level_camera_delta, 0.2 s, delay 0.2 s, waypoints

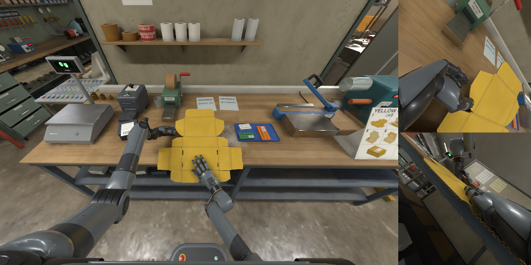R 17 742 391, -23 60 77, -45 -76 46, 28, tips 58 103 74, 33 143 96, 6 153 101, -22 145 97. L -155 583 582, 97 20 12, 21 -56 -80, 35, tips 17 -21 123, 26 -72 125, 6 -73 125, -15 -73 121. Base. Head 0 46. Camera 1535, 0 72 70, 100 0 0

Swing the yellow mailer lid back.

R501501500499500500499t500500500i500499501m500500500r500499500 L562502500502499485501t500500501i500500500m500500500r500500500 B500500500 E498502
